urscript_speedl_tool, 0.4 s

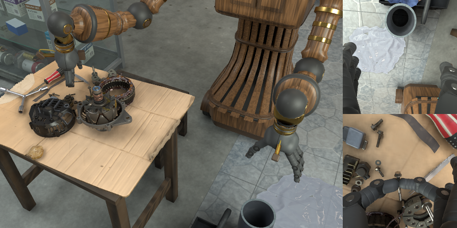R -362 707 941, -9 99 9, -13 -10 99, 0, tips 0 -10 129, 23 83 143, 0 6 131, -23 83 143. L 288 786 631, 0 100 0, -88 0 48, 126, tips 0 76 145, 23 -74 147, 0 -74 147, -23 -74 147. Camera 1242, -1 68 74, 100 2 0

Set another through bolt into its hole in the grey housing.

speedl(in_tool([0.001, 0.000, -0.004, 0.00, 0.00, 0.00]), a=5) # right
rq_move(255) # right
set_thumb([0.000, 0.000, 0.000]) # right
set_index([0.000, 0.000, 0.000]) # right
set_middle([0.000, 0.000, 0.000]) # right
set_ring([0.000, 0.000, 0.000]) # right
speedl(in_tool([0.000, 0.000, 0.000, 0.00, 0.00, 0.00]), a=5) # left
rq_move(0) # left
set_thumb([0.000, 0.000, 0.000]) # left
set_index([0.000, 0.000, 0.000]) # left
set_middle([0.000, 0.000, 0.000]) # left
set_ring([0.000, 0.000, 0.000]) # left
